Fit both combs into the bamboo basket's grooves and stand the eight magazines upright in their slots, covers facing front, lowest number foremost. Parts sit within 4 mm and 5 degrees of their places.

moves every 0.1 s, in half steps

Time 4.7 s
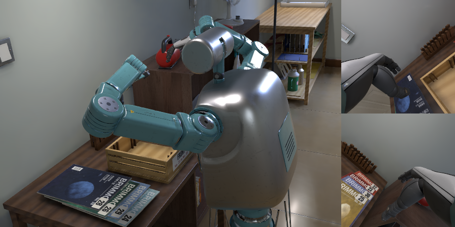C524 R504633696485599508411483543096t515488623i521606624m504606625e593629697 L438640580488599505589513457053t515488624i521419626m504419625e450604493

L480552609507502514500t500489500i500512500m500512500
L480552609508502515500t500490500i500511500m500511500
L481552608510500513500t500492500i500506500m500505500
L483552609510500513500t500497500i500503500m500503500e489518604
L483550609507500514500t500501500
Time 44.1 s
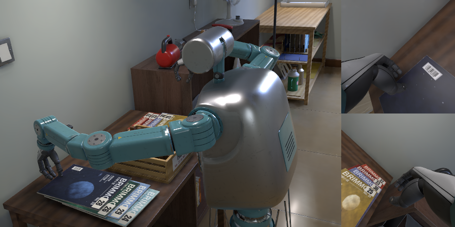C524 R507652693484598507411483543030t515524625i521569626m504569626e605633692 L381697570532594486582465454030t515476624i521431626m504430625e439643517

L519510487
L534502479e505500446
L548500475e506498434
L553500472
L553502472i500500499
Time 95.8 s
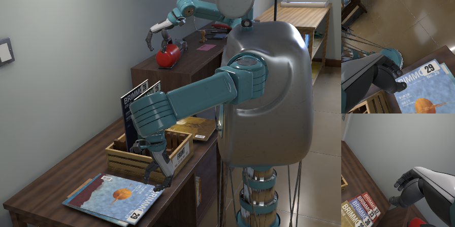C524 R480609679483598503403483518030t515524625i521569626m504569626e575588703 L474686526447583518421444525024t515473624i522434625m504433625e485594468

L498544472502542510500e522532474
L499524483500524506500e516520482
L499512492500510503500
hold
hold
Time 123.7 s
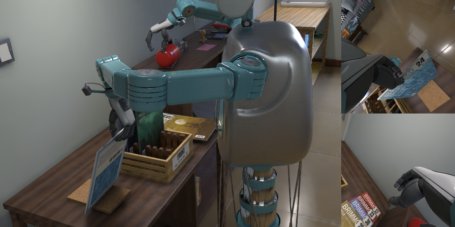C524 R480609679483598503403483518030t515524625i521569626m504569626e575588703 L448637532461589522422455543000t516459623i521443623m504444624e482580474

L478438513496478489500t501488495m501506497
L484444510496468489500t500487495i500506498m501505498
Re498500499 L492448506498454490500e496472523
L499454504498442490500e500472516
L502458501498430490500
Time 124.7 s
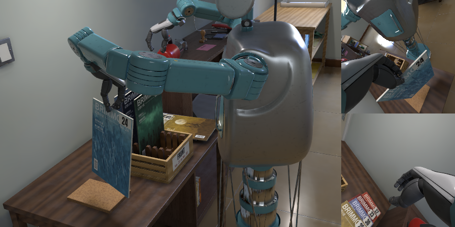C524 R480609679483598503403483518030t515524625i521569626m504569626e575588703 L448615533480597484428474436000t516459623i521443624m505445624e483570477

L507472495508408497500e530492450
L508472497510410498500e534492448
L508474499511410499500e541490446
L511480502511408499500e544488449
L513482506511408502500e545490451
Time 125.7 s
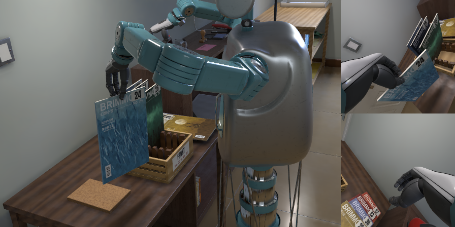C524 R480609679483598503403483518030t515524625i521569626m504569626e575588703 L456607537500600491571494430000t516459623i521443624m505445624e502563457

L515498513508444507500
L512498510506458505500
L508498507505472504500
L505498504503482503500
L503500503502490501500
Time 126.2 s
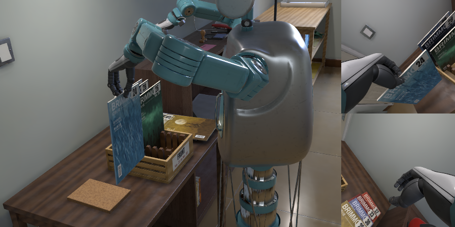C524 R480609679483598503403483518030t515524625i521569626m504569626e575588703 L458607539497600495589500454000t516458623i521443624m505445624e502559459

hold
L500500500500498500500
hold
hold
L502498501
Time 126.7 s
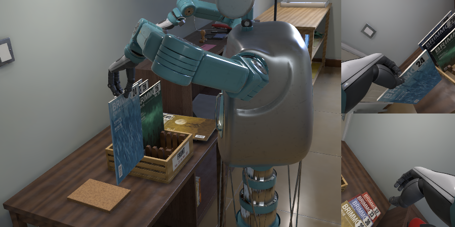C524 R480609679483598503403483518030t515524625i521569626m504569626e575588703 L459607539497600495589500455000t516458623i521443624m505445624e501558459

hold
L503498505500502500500
L505498510500504500500t498488495i499507498m500506498
L511498518498506499500e498486511
L516498527498508499500e494482519
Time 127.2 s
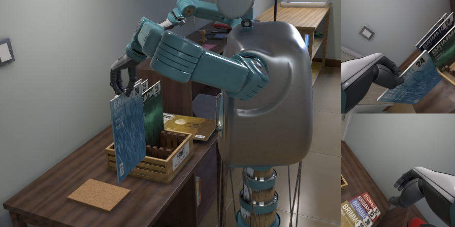C524 R480609679483598503403483518030t515524625i521569626m504569626e575588703 L460607542497600495588500452000t515459623i521443624m505445625e501557461

L523498541500508500500e488480526
L531498553500508500500e483474538
L536498565500508500500
L542498576500508500500
L546500585
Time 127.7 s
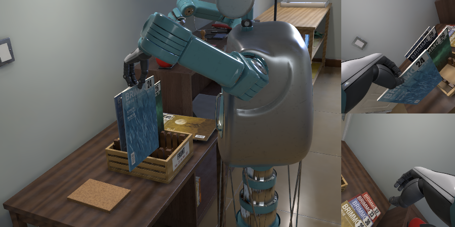C524 R480609679483598503403483518030t515524625i521569626m504569626e575588703 L470606559497600495584500446000t515459623i520443624m505445625e496550473

L548500591500502500500e480458594
L547500593e486460599
L545500589e492468598
L541502581e497476590
L536502571e501482578
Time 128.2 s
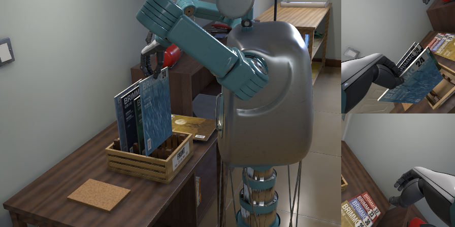C524 R480609679483598503403483518030t515524625i521569626m504569626e575588703 L481607582497600494584499445000t515459623i520443624m505445625e492540499

L530500557
L523498544
L515498529
L510498516
L503500508i500508497m500507496
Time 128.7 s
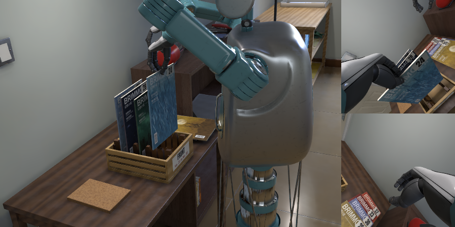C524 R480609679483598503403483518030t515524625i521569626m504569626e575588703 L486607591497600494584499445000t515459623i520443624m505445625e493539511

hold
L500500500
hold
L500498500
hold
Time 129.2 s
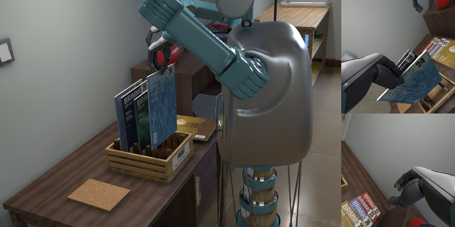C524 R480609679483598503403483518030t515524625i521569626m504569626e575588703 L486607592497600495584500445000t515459623i521444624m505445624e493539511

hold
hold
L499500502
L499502504
L498504506
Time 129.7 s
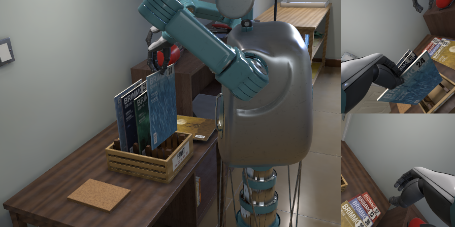C524 R480609679483598503403483518030t515524625i521569626m504569626e575588703 L486608592497600495584500445000t515459623i521444624m505445624e493539512

L498504506
L498504506
L499504504
L499504504
L500506503
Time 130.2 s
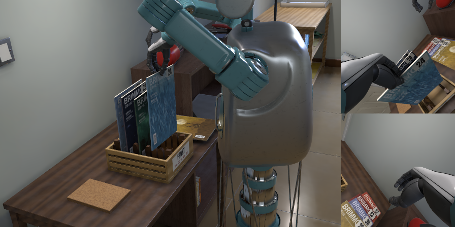C524 R480609679483598503403483518030t515524625i521569626m504569626e575588703 L485609593497600495584500445000t515459623i521444624m505445624e492540513

L500510500
L500510500
L500510500
L502510501
L502510501t500487495i500507497m500506497
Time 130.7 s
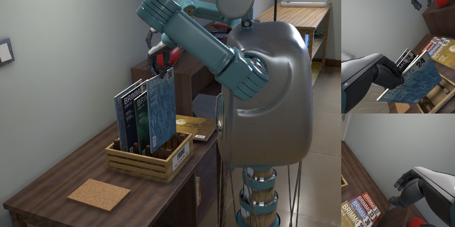C524 R480609679483598503403483518030t515524625i521569626m504569626e575588703 L486612594497600495584500445000t515459623i521444624m505445624e491541514

L502508504
L503506505
L502504507
L503502508
L505502510
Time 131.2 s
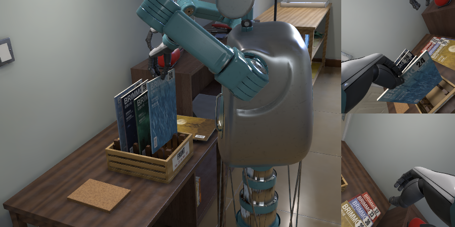C524 R480609679483598503403483518030t515524625i521569626m504569626e575588703 L486613595497600495584499445000t515459623i521444624m504445624e491541516

L505502510
L505504507
L503504505
L502506504
L500508503
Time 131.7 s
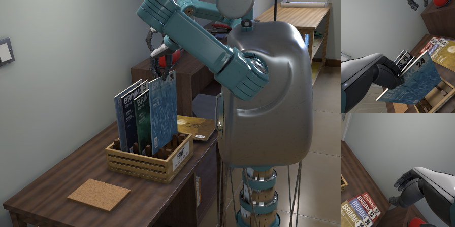C524 R480609679483598503403483518030t515524625i521569626m504569626e575588703 L487615597497600495584500445000t515459623i521444624m504445624e491542519

L502510501e502498504
L502510501e502498504
L502508501e500500503
L500506500
hold
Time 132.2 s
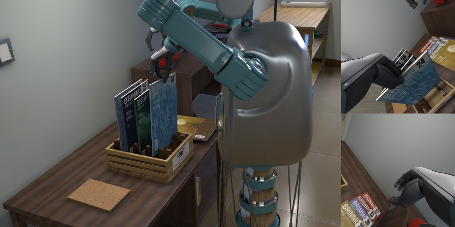C524 R480609679483598503403483518030t515524625i521569626m504569626e575588703 L487617597497600495584499445000t515459623i521444624m504445624e491542520

hold
hold
L503506497504498501500t499490496i500505498m500505498
L502516494507494504500t499492498i500503499m500504499
L504526490510490504500t499493498m500503499
L504534490510490504500t499494498i499502499
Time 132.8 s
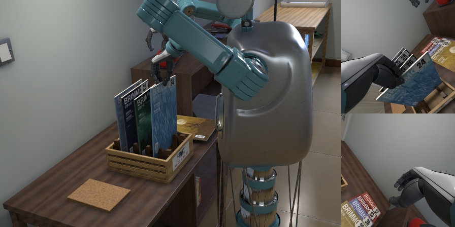C524 R480609679483598503403483518030t515524625i521569626m504569626e575588703 L488621596495600499586504449000t515460624i522443624m504445625e491543520

L501532490509492502500t499494498
L496528489506496500500t499495498i500501500
L492518482507500498500
L488512477510500495500
L490508478510500495500e489508464
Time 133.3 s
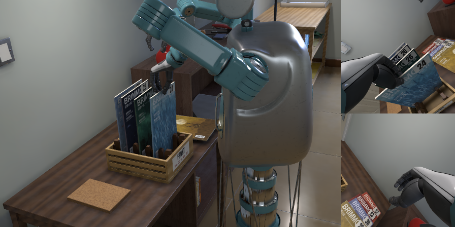C524 R480609679483598503403483518030t515524625i521569626m504569626e575588703 L486627592496600507588507452001t514460624i522443624m504445625e487547516

L492506482505500497500t500495499e494504474
Lt501495499e496502486
L498502499501500498500
hold
hold
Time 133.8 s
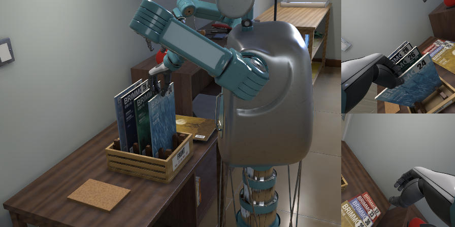C524 R480609679483598503403483518030t515524625i521569626m504569626e575588703 L485628590498599510588507452001t514460624i522443624m504445625e486547512

Rt500504500i500495500m500496500 Lt501496499m500503499
Rt500506500i500493500m500494500 Lt500499500i500501500m500501500
Rt500506500m500494500 Lt500501500i500499500m500499500
Rt500502499i500497499m500498499 Lt500501500i500498500m500499500
Rt500506499i499495499m500498499 Lt500502500i500497500m500498500
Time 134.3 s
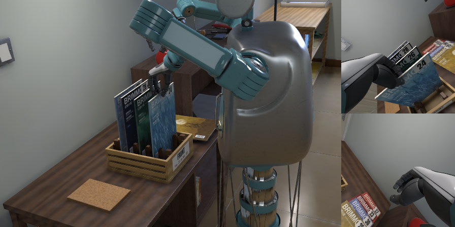C524 R480609679483598503403483518018t515530624i521563626m504563626e575588703 L485628590498599510588507452003t514461624i522442624m504444625e486547512

Rt500502500i500499500 Lt500502500i500497500m500497500
Rt500502500i500498500 Lt500507500i500494501m500494500
Rt500504499i500497499m500497500 Lt500510500i500491501m500491500
Rt500499500i500501500m500500501 Lt501509500i500493501
Rt500499500 Lt501506500i500497500
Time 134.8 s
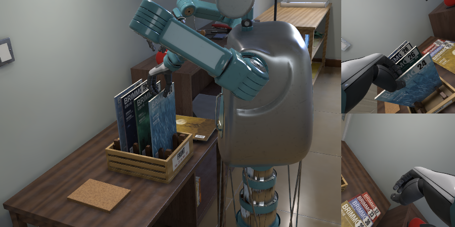C524 R480609679483598503403483518011t515534624i521559625m504561625e575588703 L485628590498599510588507452021t514470624i522433625m504435625e486547512

Rt500498501m500501500 Lm500498500
hold
R500502500 Lt500501500
R500514500498502499500
R501530498498502496500 L500498500
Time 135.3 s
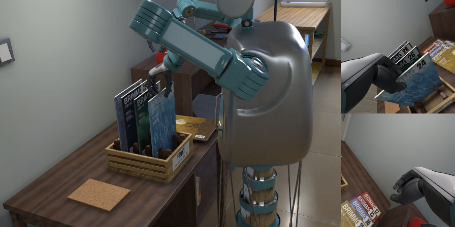C524 R480610679483599503403483518015t515532625i521562625m504562625e575588703 L485628590498599510588507452024t515473624i522433625m504433625e486547512

R501558498498504493500 L500492500
R501584498496508489500 L500484500
R503606497496510486500 L500472500
R501620496495512485500 L498460499
R501626496493512483500 L497452492e521474476
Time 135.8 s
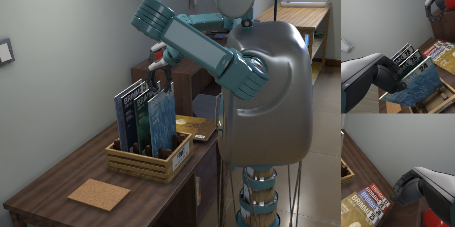C524 R481634678494600500404494526015t515532625i521562625m504562625e573591703 L485622590498599510588507452024t515473624i522433625m504433625e488545510

R503626497494512482500 L492452482499498502500e522474466
R504626495496512483500 L483464459499496502500e517486446
R503624497495512485500 L473478437499494502500e512498425
R501614496496512486500 L461494414500492503500e512508407
R503602497496510486500 L454504397499490504500
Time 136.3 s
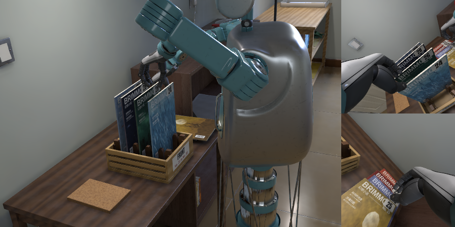C524 R482668677509599495407511536015t515532625i521562625m504562625e565601703 L479614577496599509590508456024t515473624i522433625m504433625e492542493

R503588497496508489500 L452508390499490504500
R503574497498508490500 L451510389499488504500
R501560498498506493500 L451510389497488503500e539544391
R500550500500504494500 L451510389497488503500e548548396
R500534500498504496500 L454510391498490506500e549566400
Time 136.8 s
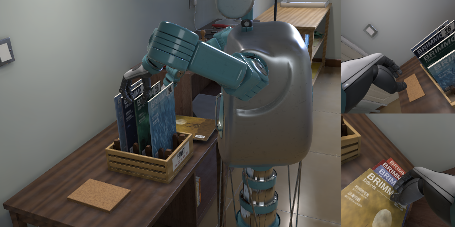C524 R483687676518598492411520542015t515532625i521562625m504562625e559610700 L466616547491599508593511466025t515473624i522433625m504433625e501554463

R501520498 L455512390498490506500e551584407
L456518388497488503500e555596415
R500502500 L462522388497488503500e561596429
L465528388498488506500
L468530390499488504500
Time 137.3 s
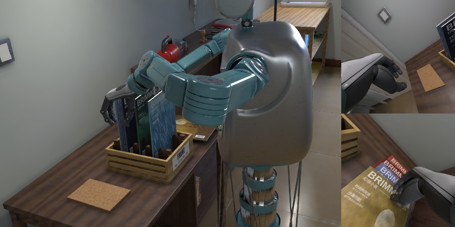C524 R483690676518598491412521542015t515532625i521562625m504562625e558611700 L455621517486599506596515475025t515473624i522433625m504433625e517579441

L473530397497490503500
L475528407497492503500
L480522425497492503500
L485516444497494503500
L490510465499496502500
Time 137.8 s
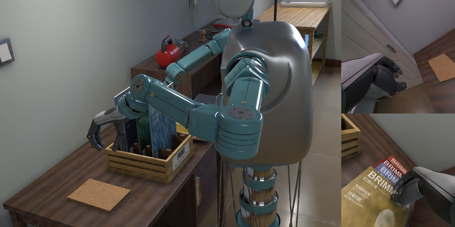C524 R483690676518598491412521542015t515532625i521562625m504562625e558611700 L449628494483599503597517482025t515473624i522433625m504433625e531592436

L494506482
L498502493
hold
hold
hold
R500510500
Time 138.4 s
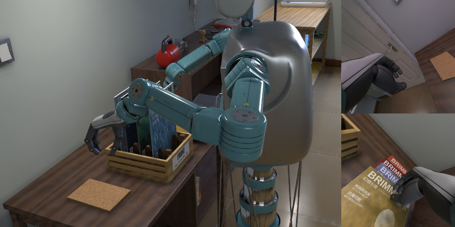C524 R483690676518598491412521542015t515532625i521562625m504562625e558611700 L448629491483599503597517483025t515473624i522433625m504433625e533593435

R500520500
R500524500
R500524500
R500518500
R500510500
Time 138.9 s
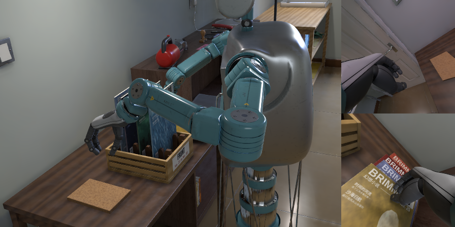C524 R483695676518598491412521542015t515532625i521562625m504562625e557613699 L448629491483599503597517483025t515473624i522433625m504433625e533593435

hold
hold
R496498502
R488492505
R462490517i500501500e474498496
R436492532
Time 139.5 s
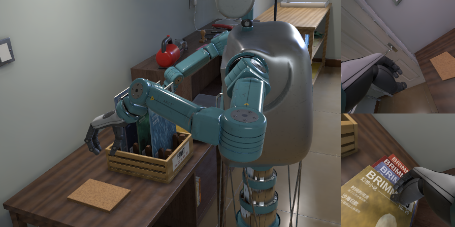C524 R480694678518598491412521543015t515532625i521562625m504562625e555613698 L448629491483599503597517483025t515473624i522433625m504433625e533594435

R418496540
R411500542501500498500
R407500544
R410502544
R426512537
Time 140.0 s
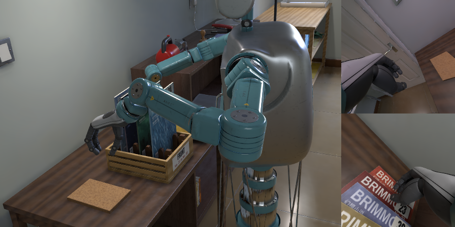C524 R456694689519598491412522542015t515532625i521562625m504562625e537618691 L448629491483599503597517483025t515473624i522433625m504433625e533594435

R448522527
R477526512
R501524498
R523514488
R537506484
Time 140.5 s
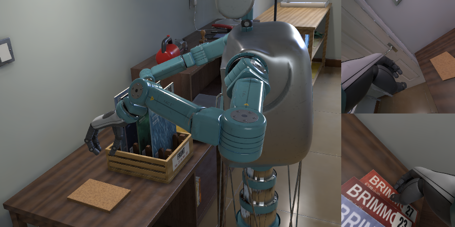C524 R451699691519598491412521543016t515532625i521563625m504563626e532621686 L448629491483599503597517483025t515473624i522433625m504433625e533594435

R547504480i500499500e540490527
R551504478498500499500m500497499e539488526
R541500480m500496499
R527492487i500498500
R511472494m500495499
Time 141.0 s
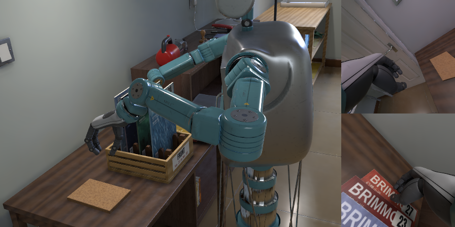C524 R461698687518598491412520542016t515532625i521562626m504564626e540619692 L448629491483599503597517483025t515473624i522433625m504433625e533593435

R500454500
R493454502m501500500
R495466503i500501500m500502500
R497482503
hold
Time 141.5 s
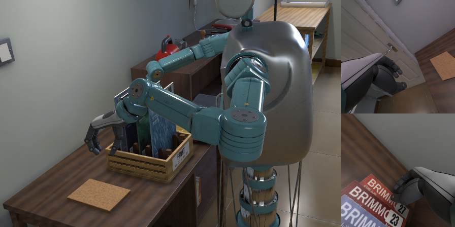C524 R460689687519598491412521542015t515532625i521562626m504562625e542615694 L448629491483599503597517483025t515473624i522433625m504433625e533593435

hold
hold
R507492495t500495500i500505500m500505500
R519484490t500493500i500507500m500507500
R536468483t500493500
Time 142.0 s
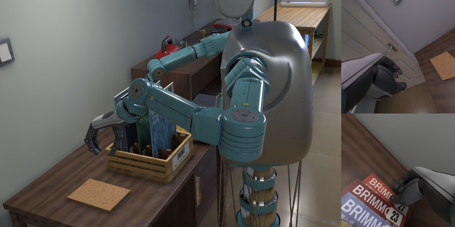C524 R463686686519598491412521542025t515527625i521567626m504567625e543614695 L448629491483599503597517483025t515473624i522433625m504433625e533593435

R551454475m500504500
R563442470
R570436465
R567438465
R560444470
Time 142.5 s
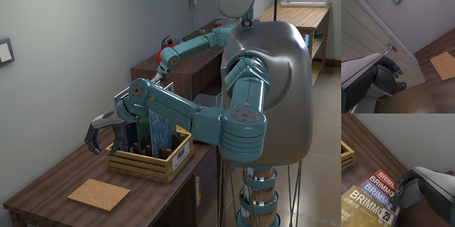C524 R479670677518598491412520542030t515524625i521569626m504569625e557605701 L448629491483599503597517483025t515473624i522433625m504433625e533593435

R549456477
R537468482
R522480487
R511488494
R504494498
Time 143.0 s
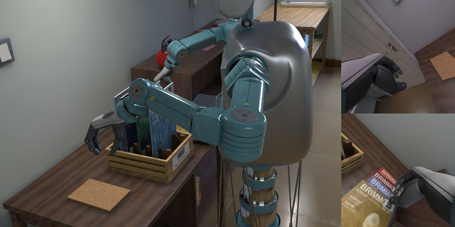C524 R487664674519598491412521542030t515524625i521569626m504569625e563601703 L448629491483599503597517483025t515473624i522433625m504433625e533593435

hold
hold
hold
B497496506
B492488517
B486479530
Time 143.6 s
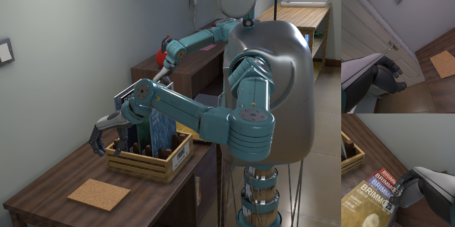C524 R486664673519598492410521539030t515524625i521569626m504569625e562600704 L453629490483599503598517486025t515473624i522433625m504433625e538593436

B480472541
B476465550
B473458559
B470453566
B468450571
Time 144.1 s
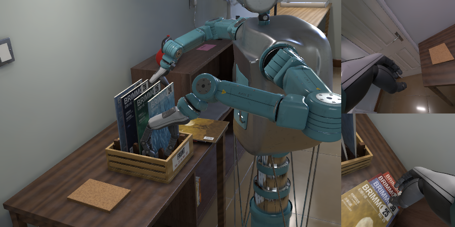C524 R482664672521598496404521519030t515524625i521569626m504570625e550600718 L491629486483599499598517508025t515473624i522433625m504433625e581593451

R502500501 B467448573
B467448574
B467448573
B469450571
B471454565
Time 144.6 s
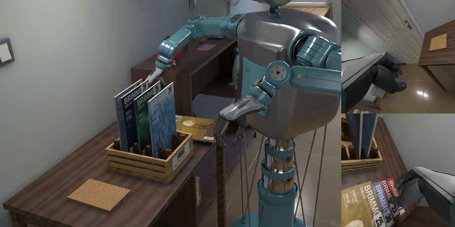C524 R477664670521598502403521491030t515524625i521569626m504570625e529600733 L538629493484598494592517535025t515473624i522433625m504433625e635593485

B474460558
B477466550
B481473540
B487481528
B492489516
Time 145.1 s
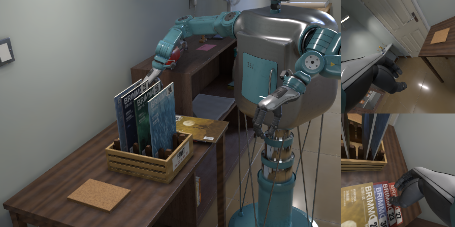C524 R474664667520598505405521476030t515524625i521569626m504570625e515600738 L562629503485598491585517549025t515473624i522433625m504433625e662593513

hold
hold
hold
hold
hold
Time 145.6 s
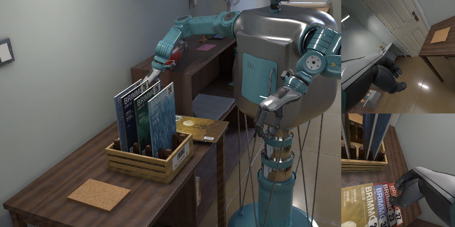C524 R474664667520598505405521475030t515524625i521569626m504570625e514600739 L562629503485599491585517549025t515473624i522433625m504433625e663593515

R511504496500490500500
R523508491501476498500
R547516485501456498500
R569524478503436497500
R587530472504420495500
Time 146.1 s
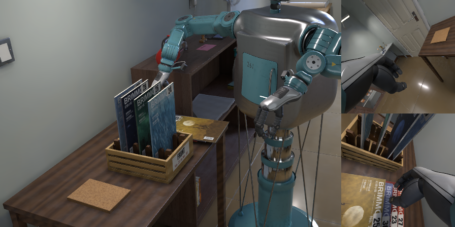C524 R486668664518597515422523442030t515524625i521569626m504570625e515600740 L563629503485599491585517549025t515473624i522433625m504433625e663593515

R596532469504410495500
R602534467504404495500
R604534468504404495500
R604536468505404497500
R604536468504404498500
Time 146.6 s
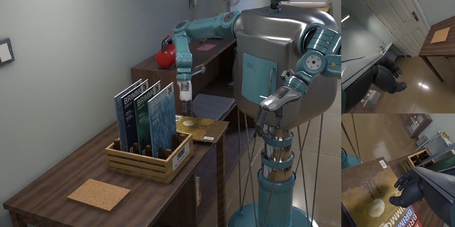C524 R513677656501596528496528404030t515524625i521569626m504570625e513607736 L563629503485599491585517549025t515473624i522433625m504433625e663593515

R604534468506404500500e469544447
R603534470506404500500
R601534471504404501500
R599534474503408503500
R588528478503418503500
